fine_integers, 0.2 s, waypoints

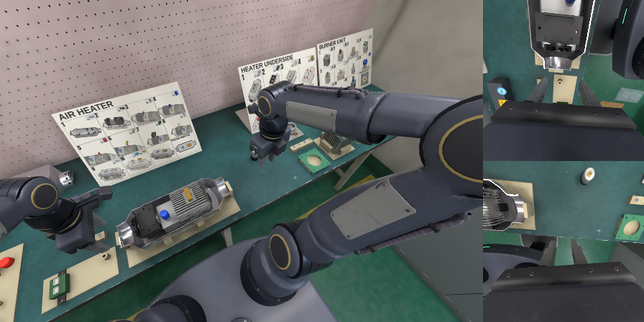R 311 -280 193, 0 0 -100, 16 -99 0, 30. L 336 214 159, 0 -1 -100, -100 0 0, 62. Base. Head -29 53. Camera 36 -36 672, 52 -29 -80, -49 -87 0
31060,-27962,19259,31306,2595,27,2959,33556,21408,15866,22234,-22132,50,6221,0,0,0,-5073,9296

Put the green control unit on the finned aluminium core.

31065,-27973,19248,31307,2597,30,2959,33068,26747,15818,22241,-22163,-16,6221,2,-10,-3,-5073,9296
